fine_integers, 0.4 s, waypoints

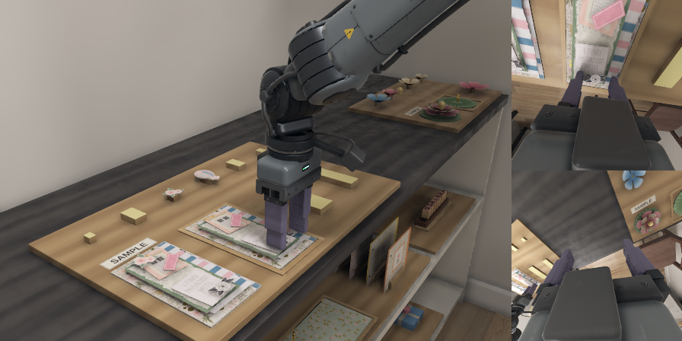R 451 -196 1066, 0 0 -100, 0 -100 0, 94. L 105 318 841, 0 0 -100, 35 -94 0, 49. Base. Camera -410 716 1224, 76 -51 -40, -55 -84 1
45066,-19587,106563,31415,2,1,9400,10458,31789,84143,30905,5588,-12,4873,0,0,0

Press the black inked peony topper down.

45050,-19578,106561,31416,1,-1,9400,10444,31795,84750,30902,5588,14,711,-17,6,1
